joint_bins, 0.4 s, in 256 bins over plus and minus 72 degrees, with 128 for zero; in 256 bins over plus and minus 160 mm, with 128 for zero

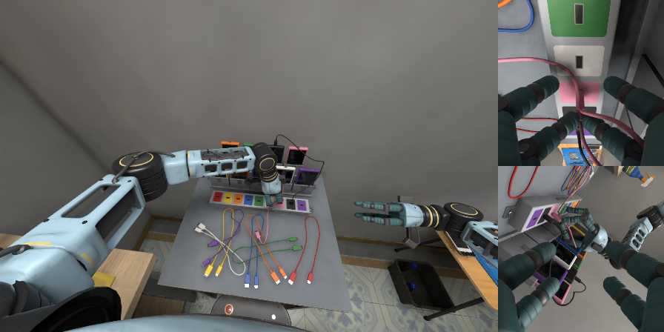R joints 10 72 -32 80 156 -81 -148, 411 -309 149, 9 97 -21, -58 22 78, 42, tips 19 -29 131, 19 29 131, -19 29 131, -19 -29 131. L joints 72 15 -91 80 81 -67 -115, 475 -53 67, 0 -29 -96, 100 1 0, 37, tips 19 27 131, 19 -27 131, -19 -8 129, -19 8 129. Torso joints 743. Base. Camera 131 7 621, 66 9 -75, 13 -99 0

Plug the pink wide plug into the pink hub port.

129 128 128 128 128 128 128 96 128 128 128 128 128 128 128 128 128 128 128 128 128 127 125 126 129 130 127 85 128 128 128 128 128 128 128 128 128 128 128 128 127 128 128 128
